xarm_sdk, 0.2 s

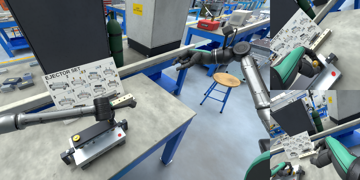R 517 -331 364, 6 84 -54, 100 -8 0, 16, tips 15 25 124, 15 68 125, 6 44 74, -10 40 66, -22 39 60. L 470 -9 144, -1 -1 -100, -100 -2 1, 26, tips 17 -28 123, 23 -68 124, 7 -70 124, -10 -40 63, -21 -39 56. Base. Head -15 39. Camera 93 -25 637, 73 -20 -65, -26 -97 0
right.set_servo_cartesian([517.0, -331.2, 363.9, -179.7, -57.1, 85.3])
right.set_gripper_position(139)
right.move_thumb(14.8, 25.4, 124.0)
right.move_index(15.1, 68.2, 125.1)
right.move_middle(6.4, 43.9, 74.0)
right.move_ring(-9.7, 40.0, 65.8)
right.move_little(-21.6, 38.8, 59.6)
left.set_servo_cartesian([470.2, -8.9, 144.3, 179.6, -0.7, -88.6])
left.set_gripper_position(230)
left.move_thumb(16.9, -28.0, 123.1)
left.move_index(23.3, -67.9, 124.2)
left.move_middle(6.8, -70.1, 124.2)
left.move_ring(-9.7, -40.4, 63.0)
left.move_little(-20.8, -39.1, 56.4)
base.move(0.0, 0.0, 0.0)
head.move(-15.0, 39.1)

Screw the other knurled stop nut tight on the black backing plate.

right.set_servo_cartesian([516.9, -329.5, 364.5, -179.7, -57.0, 85.3])
right.set_gripper_position(137)
right.move_thumb(14.7, 25.5, 124.0)
right.move_index(14.5, 68.6, 124.8)
right.move_middle(6.3, 44.0, 74.3)
right.move_ring(-9.8, 40.2, 65.4)
right.move_little(-21.2, 39.3, 59.2)
left.set_servo_cartesian([471.3, -5.0, 145.0, 179.4, -0.1, -62.6])
left.set_gripper_position(321)
left.move_thumb(14.9, -20.0, 124.1)
left.move_index(23.4, -72.4, 124.7)
left.move_middle(5.8, -72.1, 125.2)
left.move_ring(-9.7, -40.4, 65.0)
left.move_little(-21.2, -39.0, 59.5)
base.move(-0.1, 0.5, 0.0)
head.move(-14.9, 39.0)
